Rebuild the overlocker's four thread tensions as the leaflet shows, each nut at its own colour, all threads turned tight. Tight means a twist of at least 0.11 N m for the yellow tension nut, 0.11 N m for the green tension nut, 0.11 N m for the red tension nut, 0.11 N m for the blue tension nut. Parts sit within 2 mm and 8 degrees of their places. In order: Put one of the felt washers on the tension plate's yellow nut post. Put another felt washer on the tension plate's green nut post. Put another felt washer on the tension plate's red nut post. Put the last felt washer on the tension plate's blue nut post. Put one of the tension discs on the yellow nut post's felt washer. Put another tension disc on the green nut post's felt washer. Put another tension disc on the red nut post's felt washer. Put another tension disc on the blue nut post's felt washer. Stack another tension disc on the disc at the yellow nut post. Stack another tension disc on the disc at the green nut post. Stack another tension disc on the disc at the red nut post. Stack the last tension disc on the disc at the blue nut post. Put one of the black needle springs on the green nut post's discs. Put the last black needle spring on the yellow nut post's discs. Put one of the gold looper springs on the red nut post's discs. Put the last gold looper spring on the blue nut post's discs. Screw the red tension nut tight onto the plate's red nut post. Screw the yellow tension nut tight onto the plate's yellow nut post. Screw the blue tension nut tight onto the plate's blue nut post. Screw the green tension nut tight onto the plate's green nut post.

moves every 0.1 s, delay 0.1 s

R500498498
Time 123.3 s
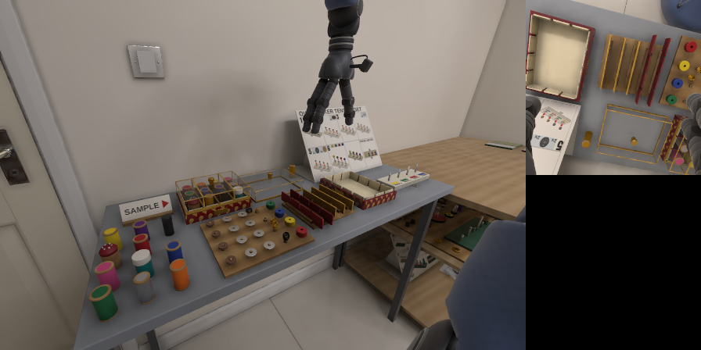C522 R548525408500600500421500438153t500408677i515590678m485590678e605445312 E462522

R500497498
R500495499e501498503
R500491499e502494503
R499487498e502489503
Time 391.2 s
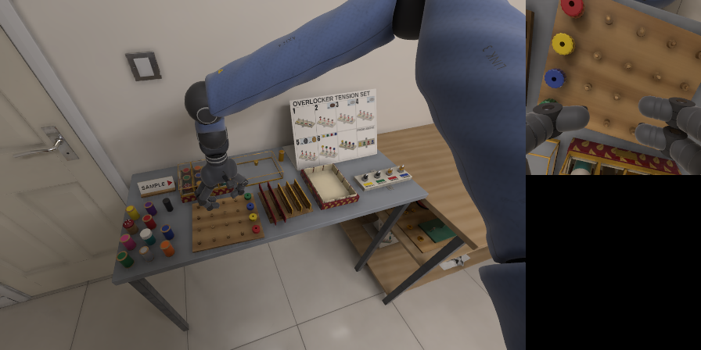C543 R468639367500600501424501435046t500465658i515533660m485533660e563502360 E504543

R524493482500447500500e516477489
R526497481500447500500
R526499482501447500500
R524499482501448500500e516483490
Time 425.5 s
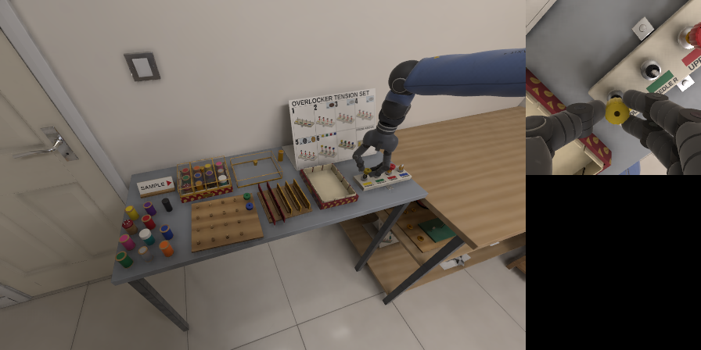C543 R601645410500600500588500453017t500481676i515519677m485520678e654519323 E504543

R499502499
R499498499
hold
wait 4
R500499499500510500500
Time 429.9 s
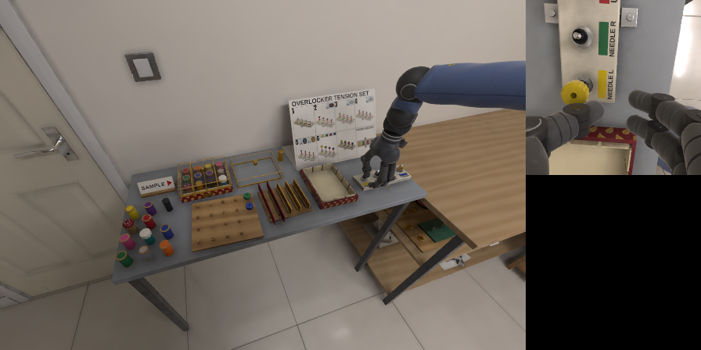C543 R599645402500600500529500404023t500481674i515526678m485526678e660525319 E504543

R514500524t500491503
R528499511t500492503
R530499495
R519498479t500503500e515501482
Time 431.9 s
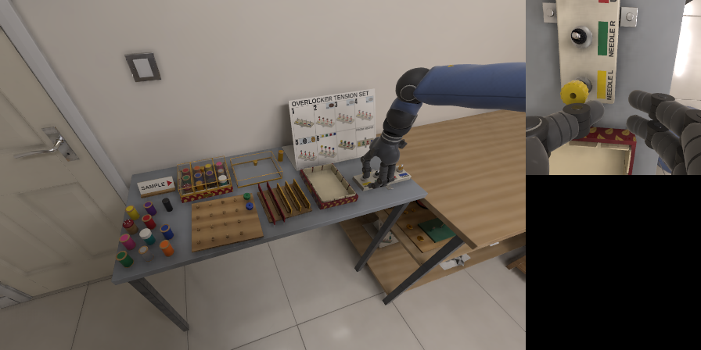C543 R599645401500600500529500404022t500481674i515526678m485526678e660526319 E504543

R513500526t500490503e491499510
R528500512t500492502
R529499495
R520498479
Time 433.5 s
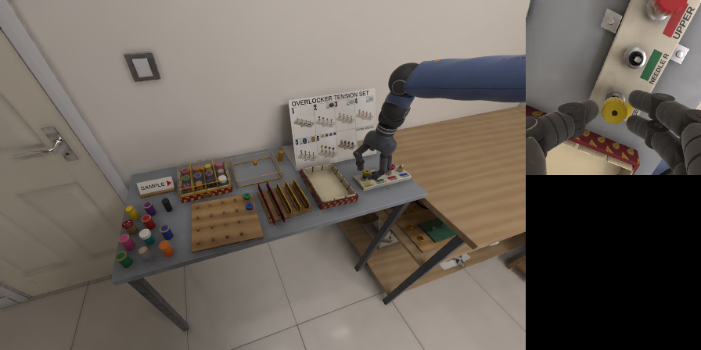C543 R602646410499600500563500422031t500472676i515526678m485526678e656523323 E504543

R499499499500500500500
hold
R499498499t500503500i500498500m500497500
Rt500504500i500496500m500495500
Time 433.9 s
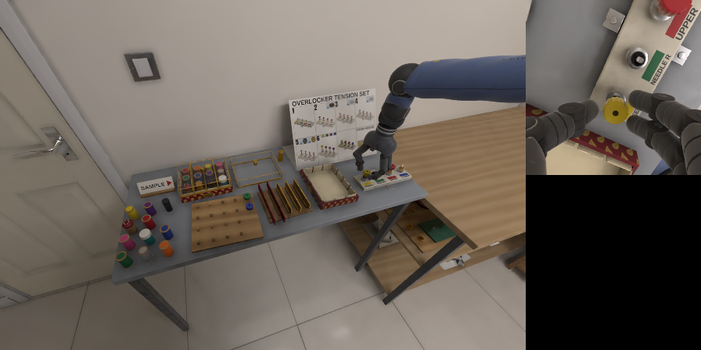C543 R602646410499600500563500422030t500473676i515525678m485526678e656523322 E504543

R499498499500502499500t500504500
R499498499500504499500t500504500i500496500m500495500e498499502
R499498499500505500500t500504500i500496500m500495500
R499498500500511500500t500504500i500496500m500495500
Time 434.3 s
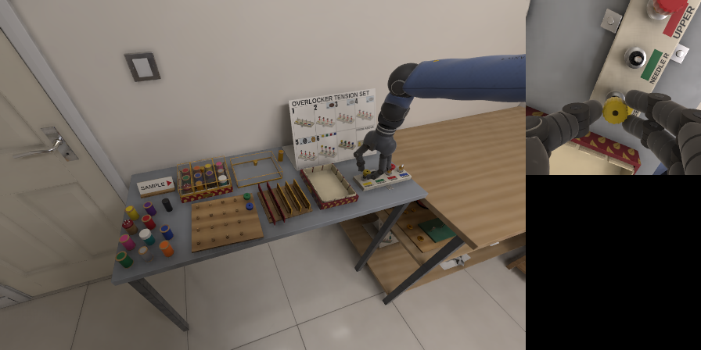C543 R602646410500600500559500419021t500478676i515521678m485520678e655523323 E504543

R500499499500518500500t500499500i500501500m500499500
R500499500500528500500t500504498i500498499m500496498
R500499500500537500500t500509496i500494498m500492497
R500499499500542500500t500512495i500492497m500490496e502509500
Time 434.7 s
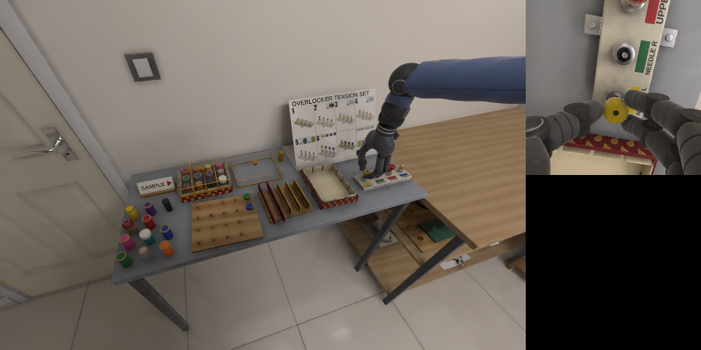C543 R602646410500600500525500403018t500479676i515519677m485519678e656526323 E504543

R500498499500543500500t500512495i500492497m500490496
R500498499500542500500t500508498i500496499m500493498
R500498499500542500500t500507498e500503501
R500498499500543500500e498495501
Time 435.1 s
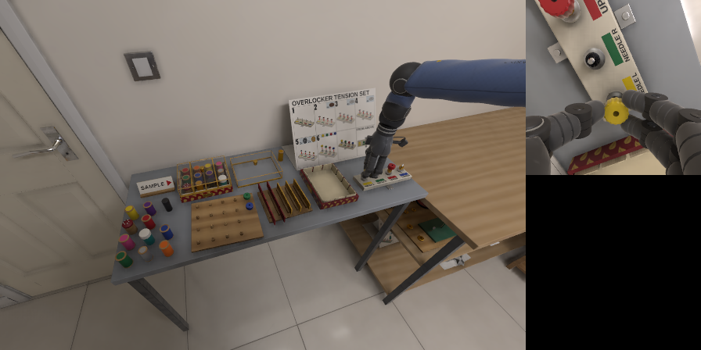C543 R602646410500600500464500407017t500480676i515518677m485520678e657528322 E504543

R499498499500543500500m500492497
R499498499500543500500t500508497m500490496
R500498499500543500500t500510496i500494498m500489496e501507501
R500498499500543500500t500509497i500495498m500492497e497495502
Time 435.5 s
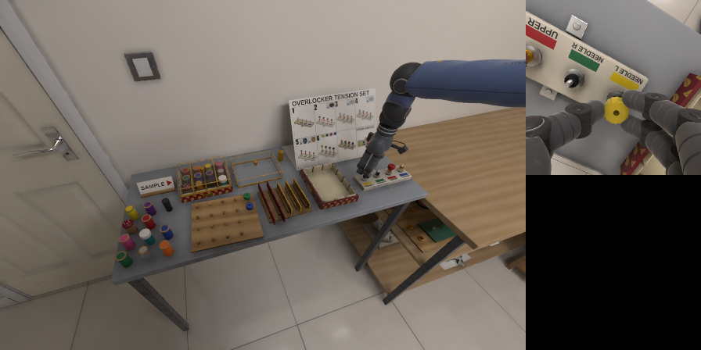C543 R603646410500600500417500445016t500480675i515518677m485520678e658529322 E504543

R499498499500543500500t500509497m500489497e497495502
R499498500500543500500t500510496i500495498m500487496
R499498500500542500500e502509500
R499499499500498500500t500511496i500495498m500486495
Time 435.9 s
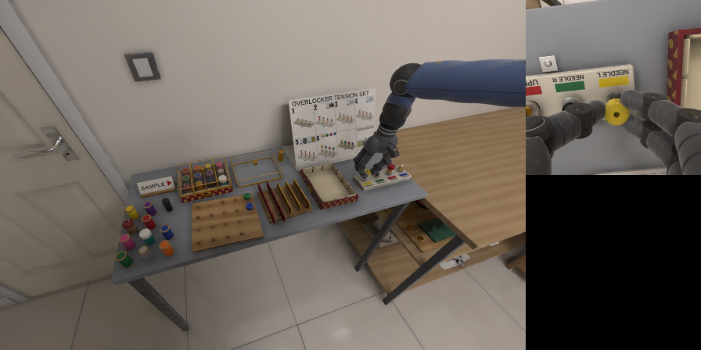C543 R603646409500600500400500503016t500481675i515517677m485521678e658528322 E504543

hold
hold
hold
hold
R499498499500505500500
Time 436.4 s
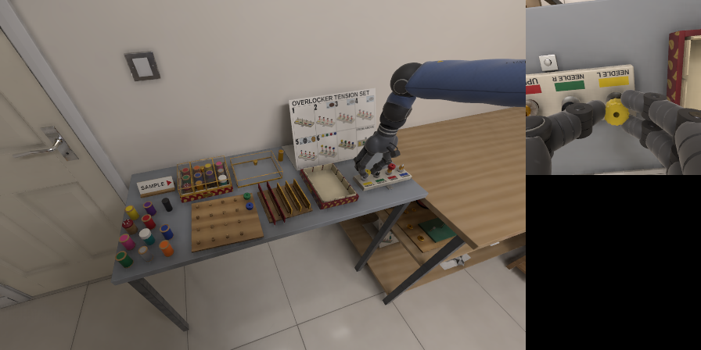C543 R603646409500600500401500486016t500481675i515517677m485520678e658527321 E504543

R499498499500510500500
R499499499500513500500
R499499499500514500500
R499498499500514500500e499502502
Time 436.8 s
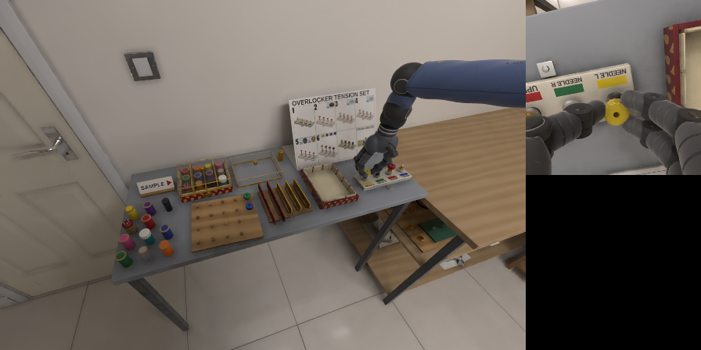C543 R603646409500600500400500500016t500481675i515517676m485520678e658529321 E504543

R499498500500514500500e497494502
R499498500500511499500
R499498499500499500500
hold
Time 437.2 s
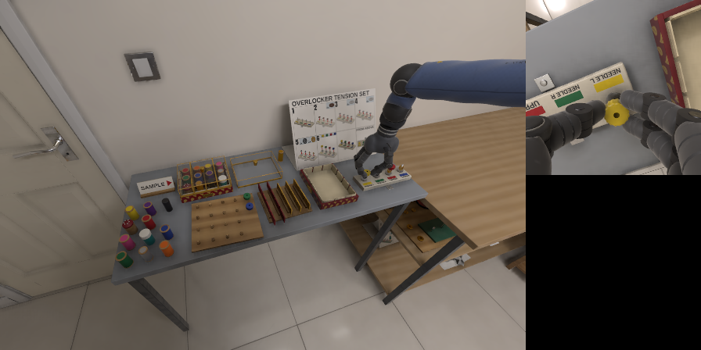C543 R603646409501600500401501516016t500480676i515516676m485521678e658527322 E504543

Ri500497499m500485495
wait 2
Rt500510496i500497499m500486495
Rt500505498i500499499m500494498
Rt500499500i500501500m500501500
Rt500498500i500502500m500502500
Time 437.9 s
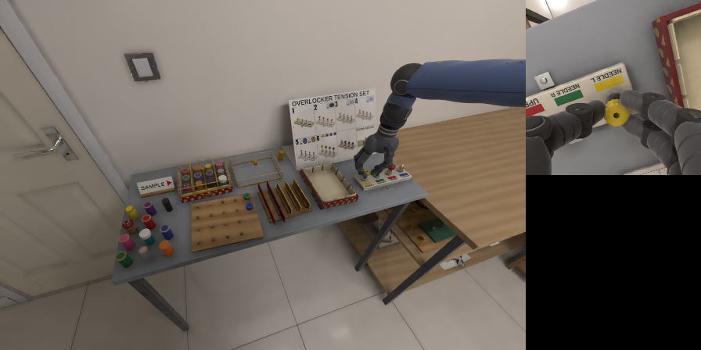C543 R603646409500600500401500511017t500480676i515516676m485522678e658527321 E504543

Rt500497500i500503500m500502500
Rt500496500i500504500m500503500
Rm500503500
Ri500503500m500502500
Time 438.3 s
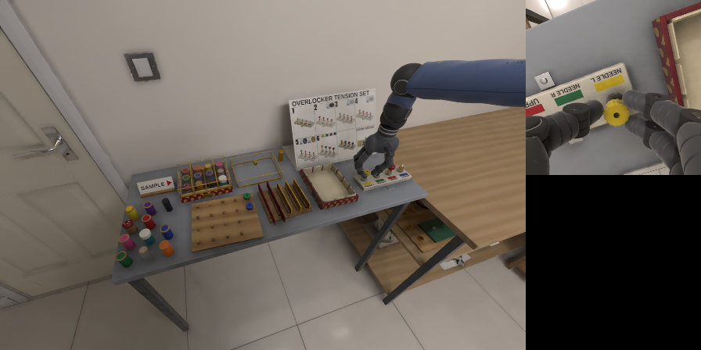C543 R603646409500600500401500512024t500476676i515520677m485525678e658527321 E504543

hold
Rt500499500i500502500
Rt500498501i500503501
R499493499i500503501
R498486499
R488481496500496500500t500499500i500502501e493482502
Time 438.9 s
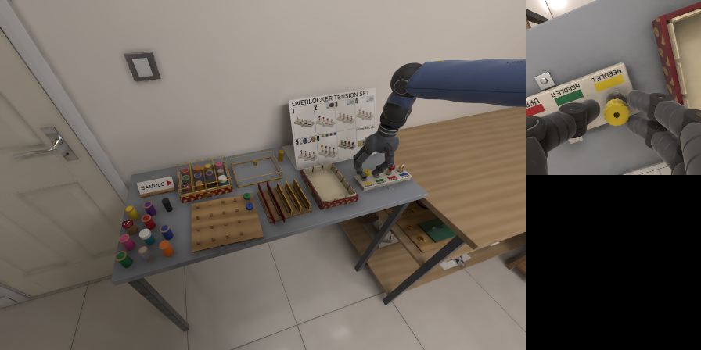C543 R603645409500600500401500512030t500473677i515524677m485526678e658526321 E504543

R474481492500490500500e489478505
R460485488500480499500e486484510
R450493485500470500500e483490514
R445498484500464500500e480491517
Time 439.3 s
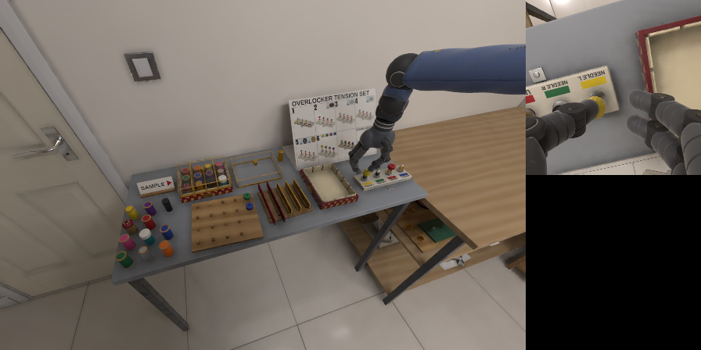C543 R591638406500600500400500491031t500473677i515526678m485526678e652518324 E504543

R444499483500462500500e477491519
R444499483500462500500e477492519
R444499483500462500500e476493519
R444498483500463500500e473494520
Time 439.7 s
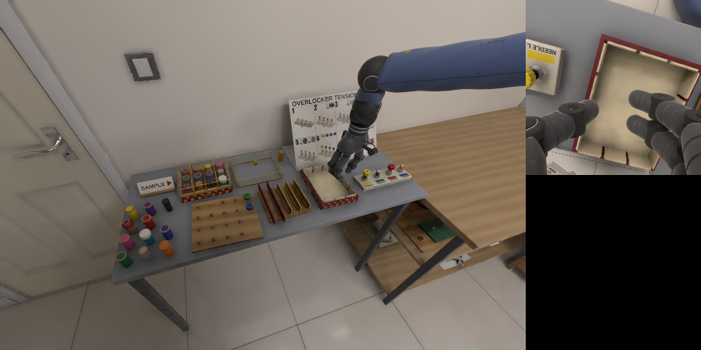C543 R568639399501600500420501440031t500473677i515526678m485526678e642513332 E504543

R444498483500463501500e474499520
R444498484500463501500e472501521
R444499484500463501500e469499521
R444499483500463500500e465495521
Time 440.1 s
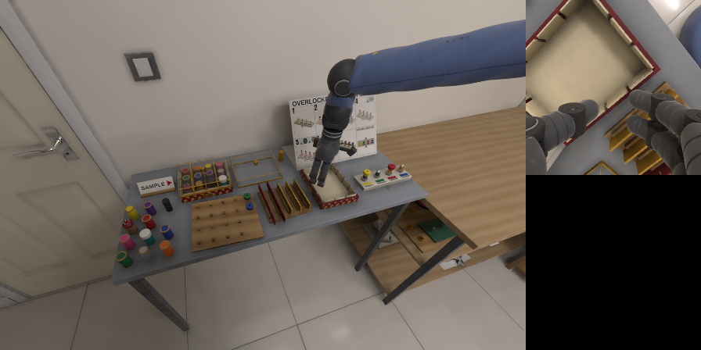C543 R545638392500600501463501407031t500473677i515526678m485526678e629511341 E504543

R444498483500463500500e464494520
R444498483500463500500e462492519
R445499483500463501500e459494518
R445499483500463501500e458494517
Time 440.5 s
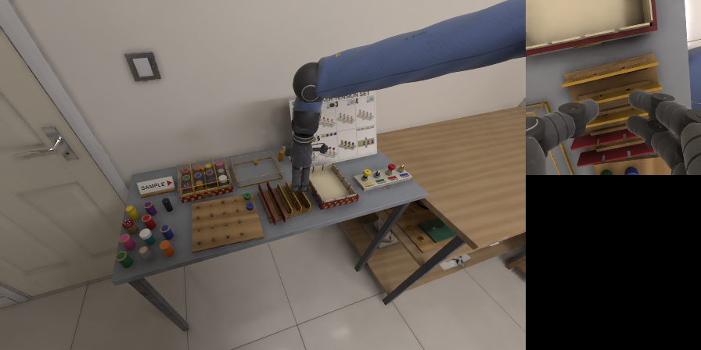C543 R522638385500600500516500401031t500473677i515526678m485526678e611507349 E504543

R445499483500463501500e456494516
R444500483500463500500
R445503484500464500500
R451510486500464501500
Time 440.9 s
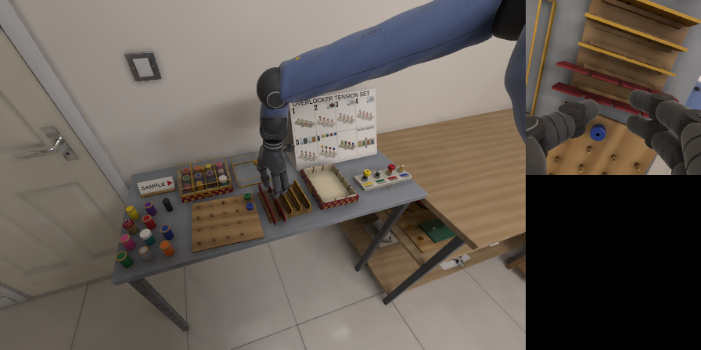C543 R500639379501600500565500424031t500473677i515526678m485526678e591504356 E504543

R461518488500463501500e463506511
R477521492500469501500e474507508
R490519496500478501500
R498512499501488501500
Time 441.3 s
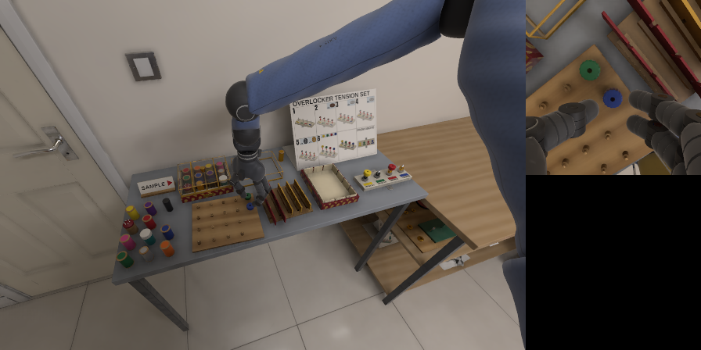C543 R486647375500600499593500463031t500473677i515526678m485526678e579506359 E504543

hold
R500499499500500500500
hold
R499499499
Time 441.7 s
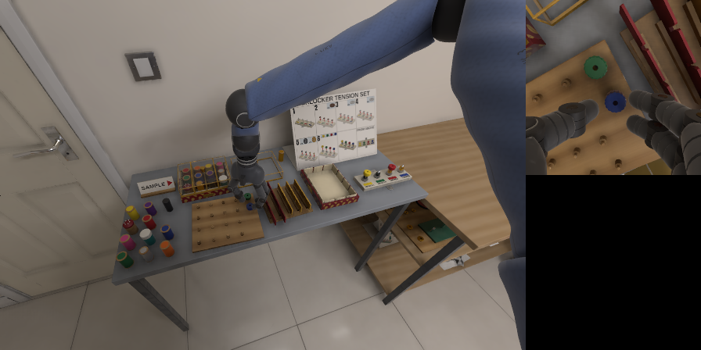C543 R486649375500600500595500469031t500473677i515526678m485526678e579507360 E504543

R499504499
R499510499
R500514499
R499514500
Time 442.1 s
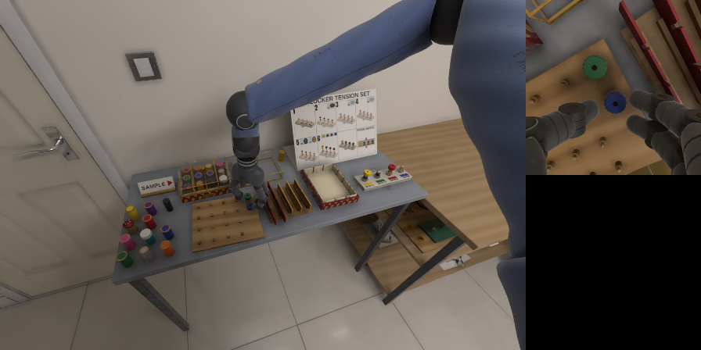C543 R486652375500600499595500469031t500473677i515526678m485526678e578510361 E504543

R499510499
hold
hold
hold
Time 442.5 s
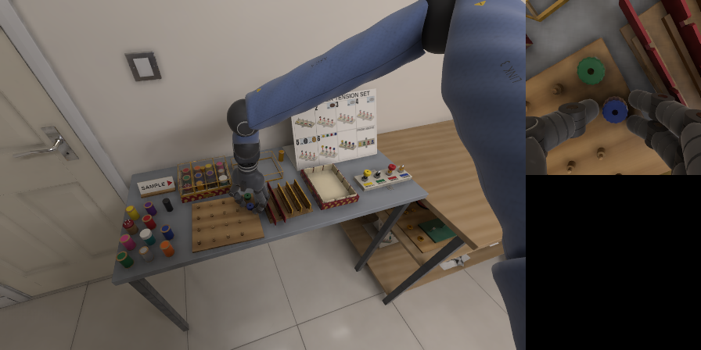C543 R486656374500600500595500469031t500473677i515526678m485526678e578512361 E504543

Rt500502500i500498500m500498500
Rt500505500i500495500m500494500
Ri500495500
Rt500505500i500495500m500494500
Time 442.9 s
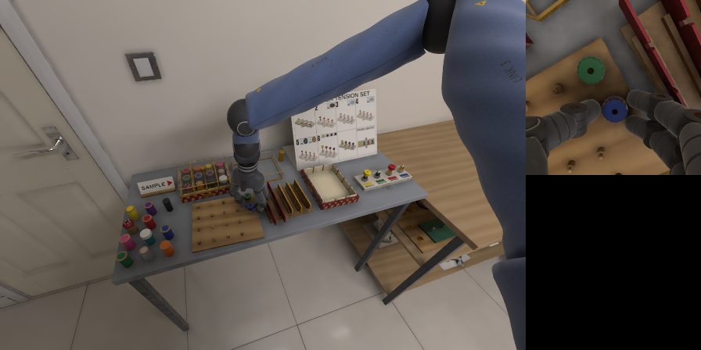C543 R486655375500600500595500469024t500476677i515522678m485522678e578512361 E504543

Rt500505500i500495500m500494500
Rt500501500i500494500m500494500
Rt500502499i500498499m500498499
Rt500506498i500496498m500497498
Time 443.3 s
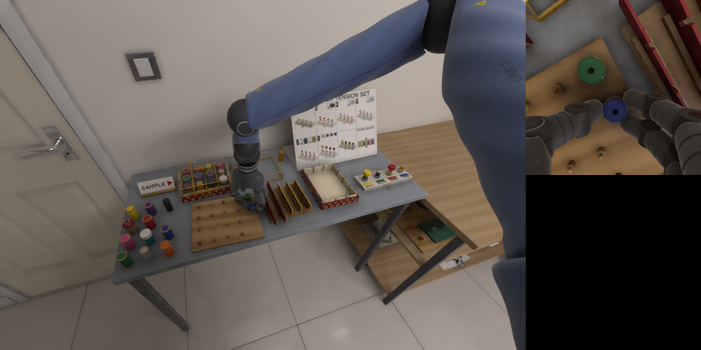C543 R486655375500600500595500469019t500477677i515519679m485518679e578512361 E504543

Rt500510496i500495497m500495497
Rt500511496i500493497m500493497
hold
R499494499
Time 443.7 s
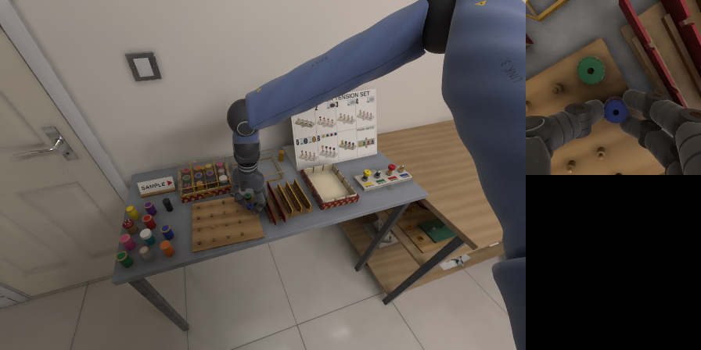C543 R486655375500600500595500469017t500479676i515519678m485518678e578512361 E504543

R499486499m500493498
R501474500
R504464501500501500500
R518464505500503500500e521477487
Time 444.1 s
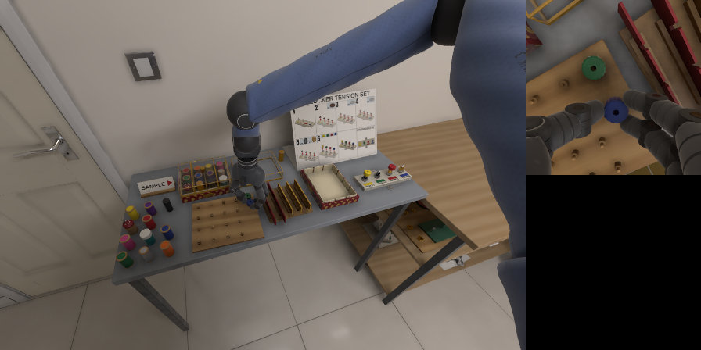C543 R487646375499600500595500468017t500479676i515519678m485518678e581506359 E504543

R534471510500504500500e533479484
R548483514500504500500
R553493516500503500500
R554499516500503499500
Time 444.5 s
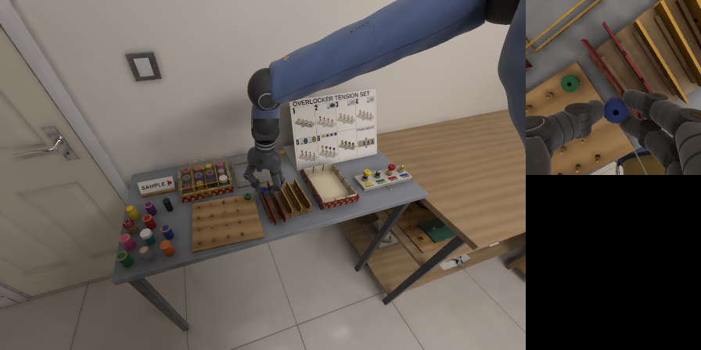C543 R505638381499600500593501463017t500479676i515519678m485518678e597500352 E504543

R553499516500504499500
R553499516500504499500e539501484
R553499516500504499500e537500483
R553498515500504499500e535502483
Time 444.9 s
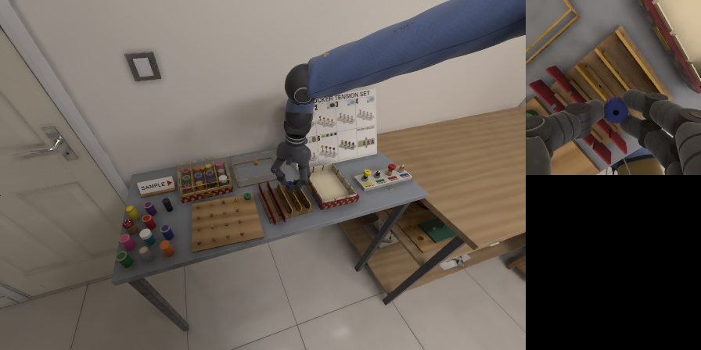C543 R527638387499600500591501458017t500479676i515519678m485518678e614500345 E504543

R553498516500504499500e535503482
R553499516501503499500e536510483
R553499516501503499500e541520483
R553499515500504499500e538519483
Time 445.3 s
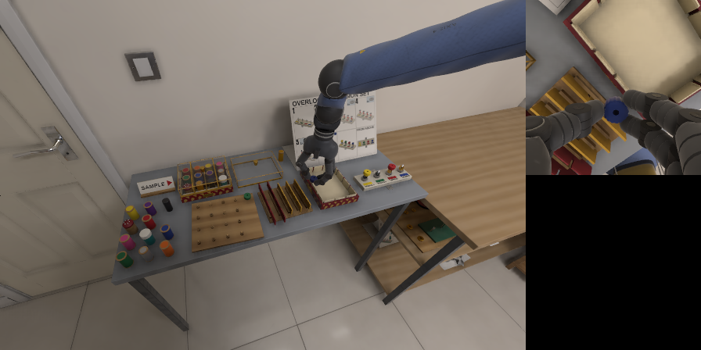C543 R550638395499600500589501454017t500479676i515519678m485518678e630504337 E504543

R554499515500504499500e531511482
R553498516501504499500e528512483
R552498516501504499500e531521483
R553499515500504499500e528520484
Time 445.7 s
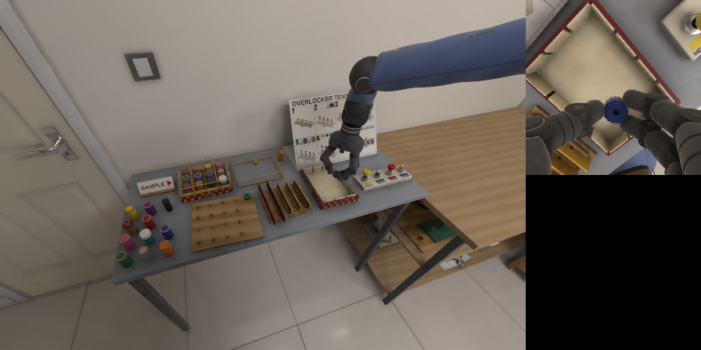C543 R573638402500600500586501449017t500479676i515519678m485518678e644510329 E504543

R554500515500503499500e522512485
R553498516500503499500e518507486
R553497516501504499500e515505487
R552498516501504499500e513506489
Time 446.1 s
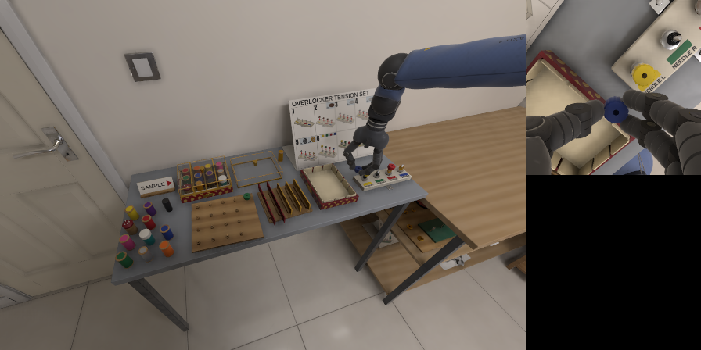C543 R595638408499600500583500444017t500479676i515519678m485518678e652513323 E504543

R553498516501504499500e511506491
R553499516500504499500e508506494
R554498515500504499500e506506496
R554498515501503499500e505506497
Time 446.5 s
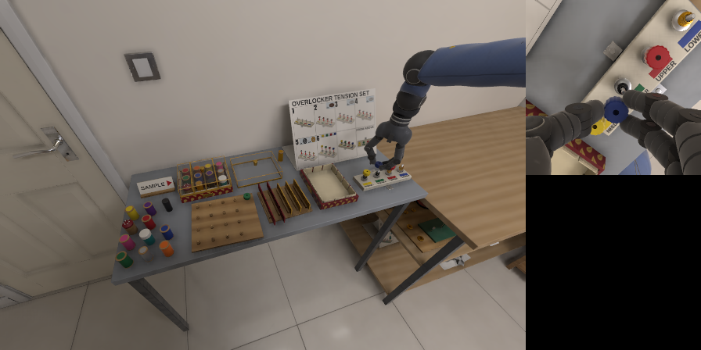C543 R618638415500600500580500440017t500479676i515519678m485518678e656515319 E504543

R552498516501503499500e503507499
R549499515501504499500
R543500513501504499500e504518503
R531504508500503499500e504522504
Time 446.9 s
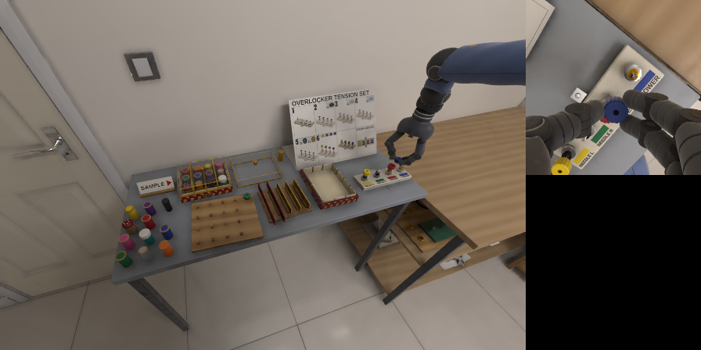C543 R639638422500600500577501436017t500479676i515519678m485518678e658518318 E504543

R518508504500503499500e501517505
R506507502
hold
R498498499
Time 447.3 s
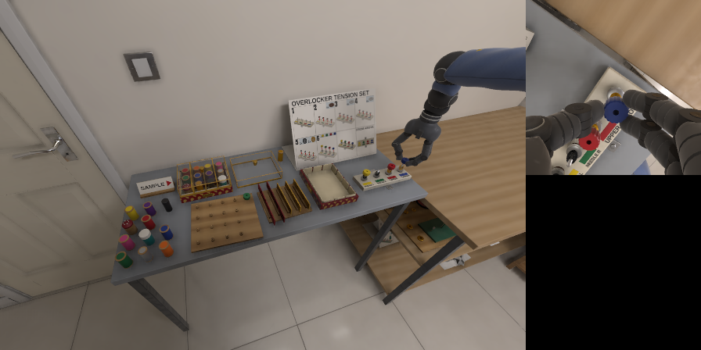C543 R644642423500600500575500434017t500479676i515519678m485518678e658522319 E504543

hold
hold
R500500498
R500501497
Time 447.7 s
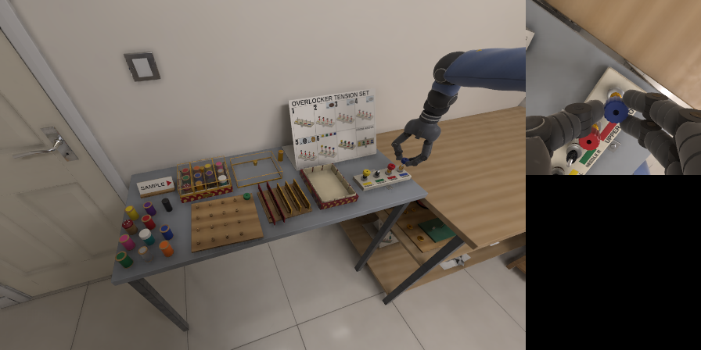C543 R644642423500600500575500434017t500479676i515519678m485518678e658522319 E504543

R500502498
R499502499
R499503499
R499503499
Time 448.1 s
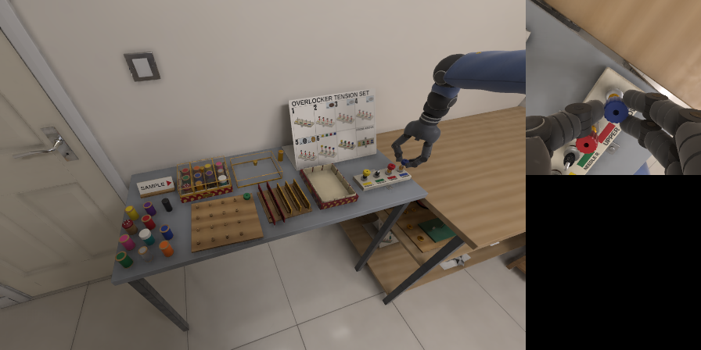C543 R644644423500600500575500434017t500479676i515519678m485518678e658523319 E504543

R499503499
R499497499
hold
R500495498
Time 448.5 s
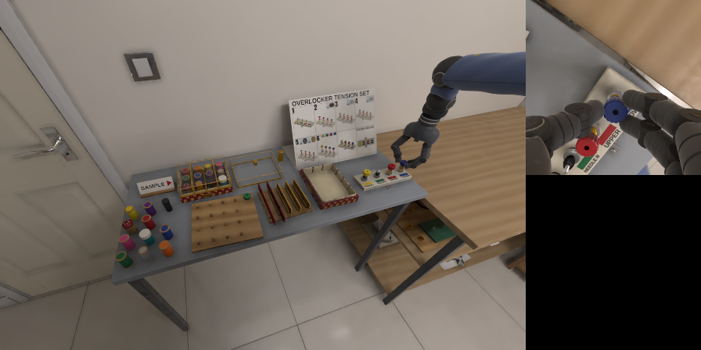C543 R644644423500600500575500434017t500479676i515518677m485518678e658523319 E504543

hold
hold
hold
R499497499
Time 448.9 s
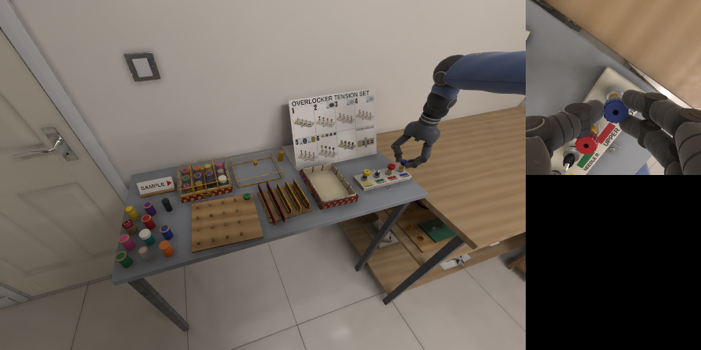C543 R645644423500600501575500434017t500479676i515518677m485518678e659523319 E504543

R499495499
R499494499
R499494499
hold
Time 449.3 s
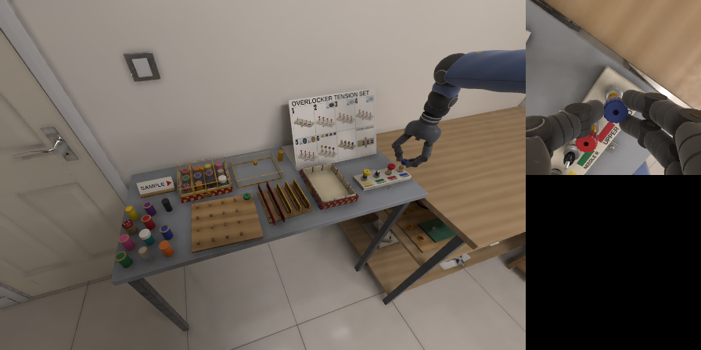C543 R645642423500600500575500434017t500479676i515518677m485518678e659522318 E504543

hold
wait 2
R499498500
R499499500
R499501500
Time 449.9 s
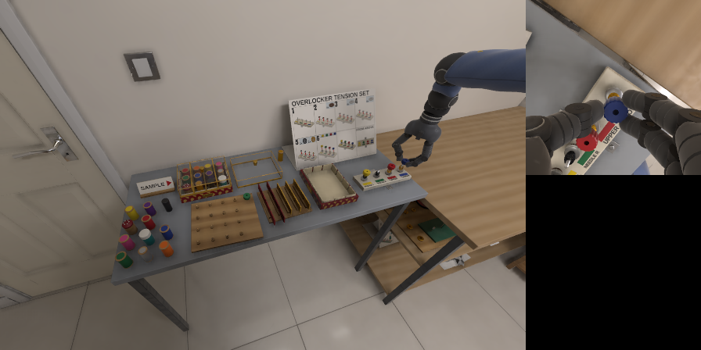C543 R645642423500600500575500434017t500479676i515518677m485518678e658523319 E504543

R499502499i500495499m500493497
R499503499
R499503499
R499503499
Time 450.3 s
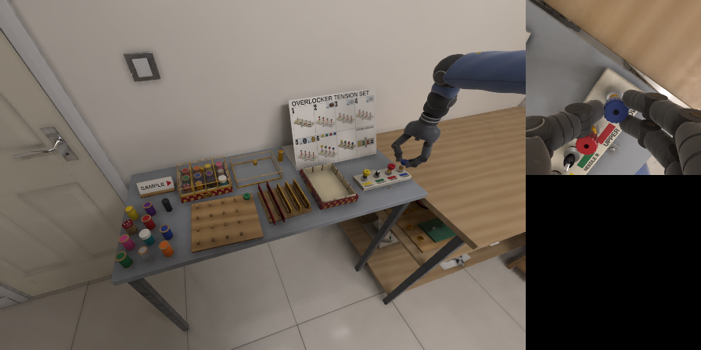C543 R645644423500600500575500434017t500479676i515519678m485518678e658523319 E504543

R499503499
R499497499t500509497
R500496499
Rm500493498
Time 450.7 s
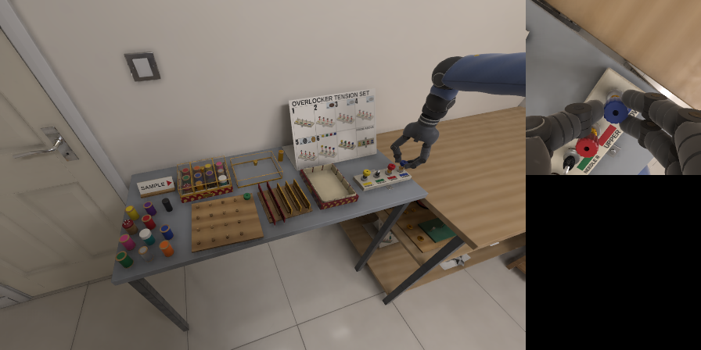C543 R644645423500600500575500434017t500479676i515518678m485518678e658524319 E504543

hold
hold
hold
R501497499500510500500t500512496i500494498m500491497
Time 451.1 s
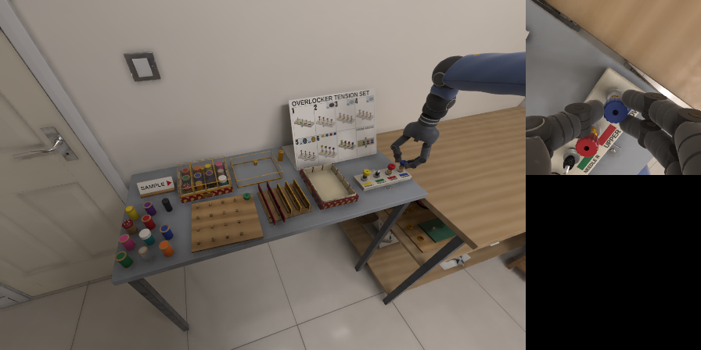C543 R644644423500600500575500434017t500479676i515518678m485518678e658524319 E504543

R501497499500521500500t500513495i500492497m500490496
R500498499500535500500t500514495
R500499500500545500500
R500499500500551500500e501515503
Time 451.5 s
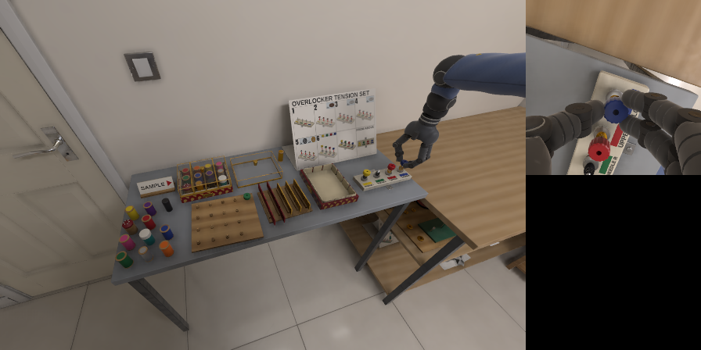C543 R645644424500600500538500407016t500480676i515518678m485518678e660527319 E504543

R500499499500551500500
R501498499500551500500
R501498499500551500500e499513505
R500498499500542500500
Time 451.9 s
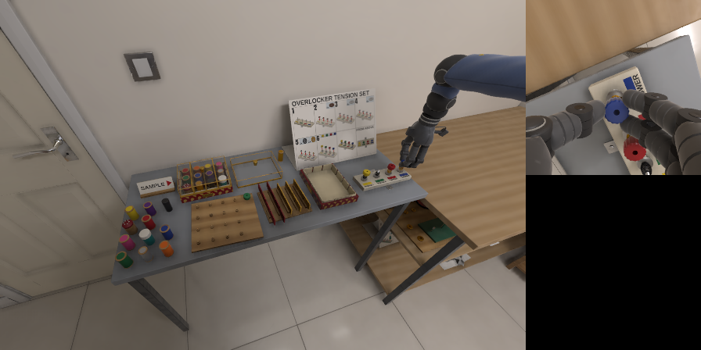C543 R645644424500600500465500406016t500480676i515519678m485519678e661532319 E504543

R500498499500522500500
hold
hold
R499498499500500500500
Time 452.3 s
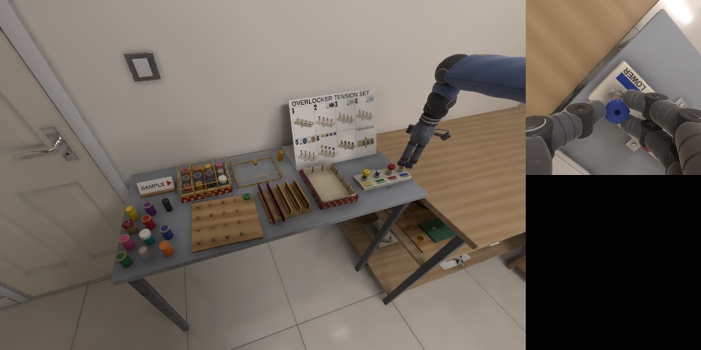C543 R645644424500600500448500415016t500481676i515519678m485519678e661533319 E504543

hold
hold
hold
R499498499500497499500t500511496
R499498499500494499500t500505499i500496499m500495499e494494506
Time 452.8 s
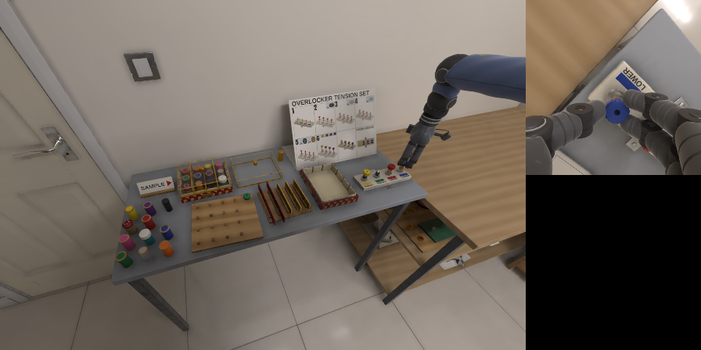C543 R645644424500600500447500415016t500481676i515519678m485519678e661533319 E504543

R499498499500488500500t500499500i500501500m500501500e493487505
R499498499500480500500t500498500i500502500m500502500
R500498499500468499500t500497500i500503500m500503500
R499498499501459499500t500497500i500504500m500503500
